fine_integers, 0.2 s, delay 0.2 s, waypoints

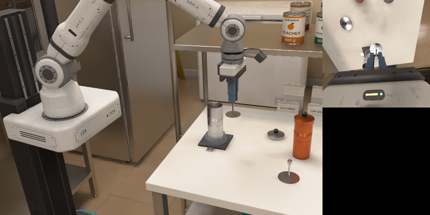R 626 176 200, 0 0 -100, 0 -100 0, 11. Camera 1002 -854 689, -48 77 -42, 86 50 -8
62579,17605,20004,31414,38,-61,1139

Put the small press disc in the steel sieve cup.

55546,21393,22298,31411,2,2,0
